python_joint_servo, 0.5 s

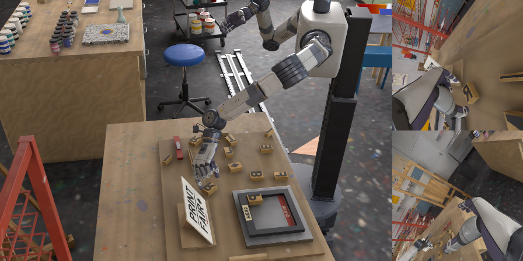R joints 31 34 -9 143 -120 78 -66, 436 -71 360, 10 98 -15, 93 -15 -35, 96, tips 15 -12 123, 21 106 124, 4 106 125, -13 107 122, -28 104 102. L joints -54 113 12 82 58 -58 77, 444 703 66, -35 28 -89, -58 -81 -3, 48, tips 15 -4 124, 15 -90 125, 6 -43 74, -10 -41 66, -21 -39 59. Torso joints 718. Base. Camera 292 1808 1092, 14 -80 -58, -99 -16 -2
right.servo_j([0.547, 0.592, -0.154, 2.500, -2.086, 1.356, -1.143])
right.gripper.move(0.096)
right.move_thumb(0.015, -0.012, 0.123)
right.move_index(0.021, 0.106, 0.124)
right.move_middle(0.004, 0.106, 0.125)
right.move_ring(-0.013, 0.107, 0.122)
right.move_little(-0.028, 0.104, 0.102)
left.servo_j([-0.938, 1.970, 0.205, 1.431, 1.010, -1.006, 1.348])
left.gripper.move(0.048)
left.move_thumb(0.015, -0.004, 0.124)
left.move_index(0.015, -0.090, 0.125)
left.move_middle(0.006, -0.043, 0.074)
left.move_ring(-0.010, -0.041, 0.066)
left.move_little(-0.021, -0.039, 0.059)
torso.move(0.718)
base.move(0.000, 0.000, 0.000)

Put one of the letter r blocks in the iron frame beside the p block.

right.servo_j([0.546, 0.593, -0.154, 2.499, -2.086, 1.355, -1.144])
left.servo_j([-0.977, 1.976, 0.217, 1.421, 1.003, -0.986, 1.371])
left.gripper.move(0.041)
left.move_thumb(0.015, -0.009, 0.124)
left.move_index(0.016, -0.086, 0.125)
